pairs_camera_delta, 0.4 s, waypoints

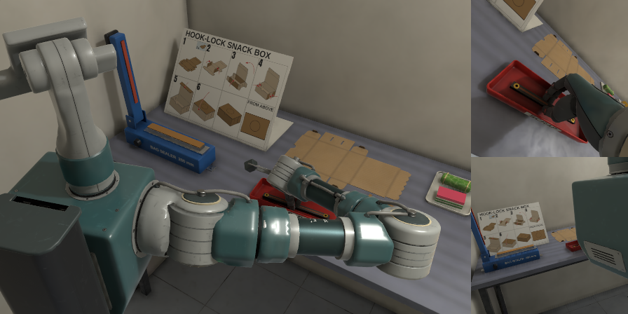R 158 123 1187, 3 76 65, 48 -59 65, 9, tips 14 33 125, 24 57 125, 6 57 125, -10 43 56, -22 42 51. Camera 860, -1 -78 -63

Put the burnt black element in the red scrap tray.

position x=+0 y=+0 z=+0 rotation rx=+0.1 ry=+0.6 rz=+0.2 grip=-1 thumb thumb_x=+0 thumb_y=-1 thumb_z=+0 index index_x=+0 index_y=+1 index_z=+0 middle middle_x=+0 middle_y=+1 middle_z=+0 ring ring_x=+1 ring_y=-1 ring_z=+0 little little_x=+1 little_y=+0 little_z=+0
